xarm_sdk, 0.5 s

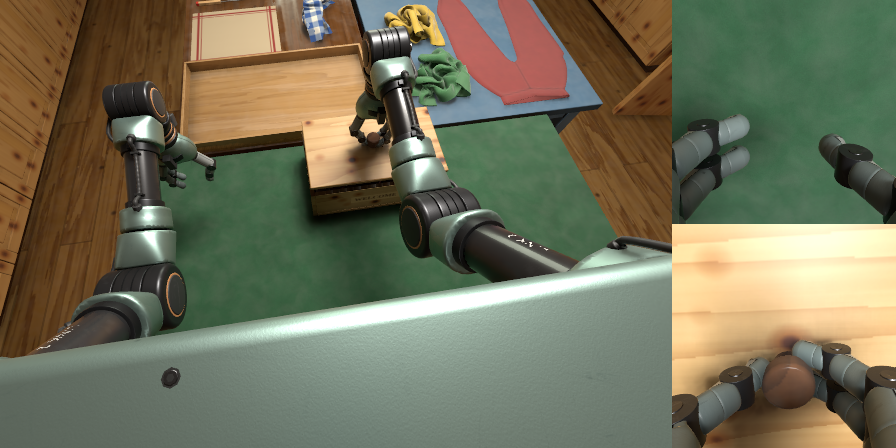R 598 -171 162, 0 0 -100, 0 -100 0, 15, tips 0 -17 146, 12 14 146, -12 17 147. L 564 257 144, 4 0 -100, 1 -100 0, 46, tips 0 32 146, 12 -31 147, -12 -31 146. Base. Camera 115 -9 769, 41 -6 -91, -15 -99 0
right.set_servo_cartesian([598.5, -171.0, 161.8, 179.9, -0.1, 0.3])
right.set_gripper_position(102)
right.move_thumb(0.0, -16.9, 145.5)
right.move_index(11.5, 13.6, 146.2)
right.move_middle(-11.5, 17.2, 146.5)
left.set_servo_cartesian([564.0, 257.5, 144.2, 179.9, -2.4, 0.4])
left.set_gripper_position(311)
left.move_thumb(0.0, 32.3, 145.6)
left.move_index(11.5, -30.9, 146.7)
left.move_middle(-11.5, -30.9, 146.5)
base.move(0.0, 0.0, 0.0)

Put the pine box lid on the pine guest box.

right.set_servo_cartesian([599.3, -169.8, 145.4, 179.9, 0.0, 0.8])
right.set_gripper_position(3)
right.move_thumb(0.0, -8.2, 142.3)
right.move_index(11.5, 8.1, 144.4)
right.move_middle(-11.5, 7.6, 142.9)
left.set_servo_cartesian([563.9, 257.4, 144.2, 179.9, -2.4, 0.4])
left.set_gripper_position(310)
left.move_thumb(0.0, 32.4, 145.6)
left.move_index(11.5, -30.7, 146.8)
left.move_middle(-11.5, -30.4, 146.2)
